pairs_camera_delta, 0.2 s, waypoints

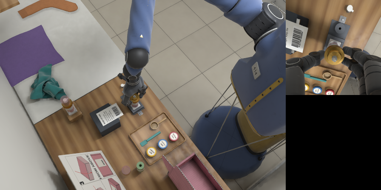R -43 15 1321, 1 44 90, 65 -68 33, 40, tips 0 -31 176, 15 32 178, -15 31 178. Base. Camera 1301, -1 -44 -90

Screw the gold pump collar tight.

position x=+0 y=+0 z=+2 rotation rx=+0.4 ry=+9.8 rz=+20.0 grip=-15 thumb thumb_x=+0 thumb_y=+17 thumb_z=-5 index index_x=+0 index_y=-13 index_z=-3 middle middle_x=+0 middle_y=-13 middle_z=-3 | base forward=+0 left=+0 turn_left=+0.0
